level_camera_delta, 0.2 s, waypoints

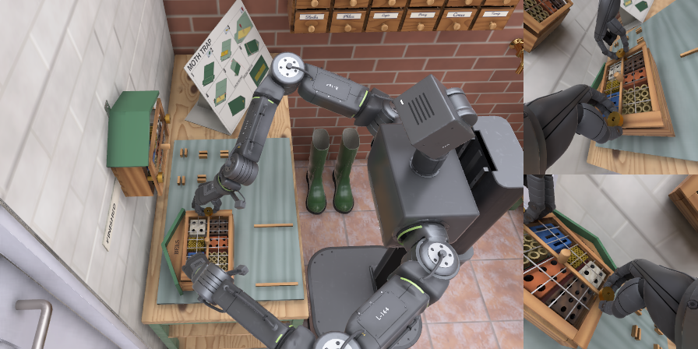R -146 1035 580, -2 100 -1, -100 -2 -9, 19, tips 12 23 104, 20 55 105, 5 55 105, -8 34 50, -18 34 45. L -142 1035 392, 0 100 0, 56 0 -83, 19, tips 12 -23 104, 20 -55 106, 6 -54 105, -8 -34 49, -18 -33 45. Base. Camera 1953, 1 83 56, 100 -1 0

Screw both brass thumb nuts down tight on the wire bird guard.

R500500500501554501485t501504499i500498499m500499499r500500499l500500500 L500499502503555501485t500496499i499503499m500502499r500500500l500500500 B500500500
